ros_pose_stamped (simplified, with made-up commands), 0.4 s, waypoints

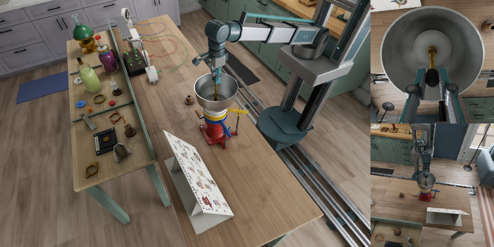R 802 207 415, 0 0 -100, -1 -100 0, 21. Camera 1167 917 1071, -16 -62 -77, -93 36 -9
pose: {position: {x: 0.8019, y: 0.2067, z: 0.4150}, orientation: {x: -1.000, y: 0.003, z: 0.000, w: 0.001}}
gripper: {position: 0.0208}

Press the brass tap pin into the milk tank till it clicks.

pose: {position: {x: 0.8025, y: 0.2065, z: 0.4089}, orientation: {x: -1.000, y: 0.003, z: 0.000, w: 0.001}}
gripper: {position: 0.0000}
